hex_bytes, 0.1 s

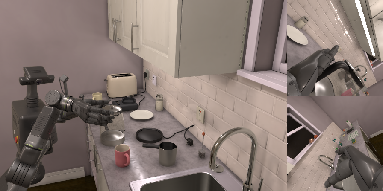R -138 385 938, 95 13 28, 28 5 -96, 96, tips 15 -12 123, 21 106 124, 4 106 125, -13 107 122, -28 104 102. L -233 637 1501, 55 -9 -83, -83 7 -56, 0, tips 64 -96 80, 23 -80 105, 4 -84 112, -13 -78 106, -31 -68 92. Base. Camera 800, 0 33 94, 100 0 0

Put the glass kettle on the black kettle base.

8008008008008008000008008008008008008008008008008008008008008008007FC83384D80F7FA802FFF800800800800800800800800800800800800800800800800800800
